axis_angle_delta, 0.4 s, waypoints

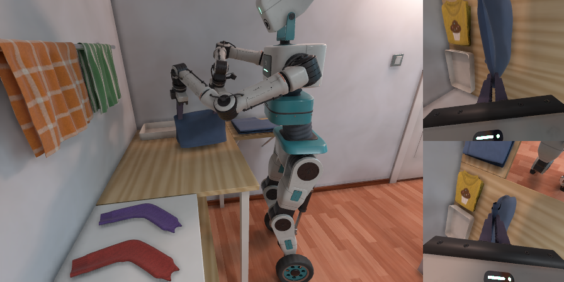R 405 -97 993, 18 -39 -90, -37 83 -43, 9. L 585 -17 993, 18 -38 -91, -36 83 -42, 8. Base. Camera 343 1086 1322, 7 -92 -40, -100 -5 -6

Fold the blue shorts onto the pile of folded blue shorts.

right position: 1.4 -1.9 2.6; rotation: -0.51 -0.16 0.85 5.4; gripper: 0.6
left position: 0.5 -0.1 2.7; rotation: -0.44 -0.15 0.89 5.8; gripper: 0.5
base: 0.0 0.0 0.0
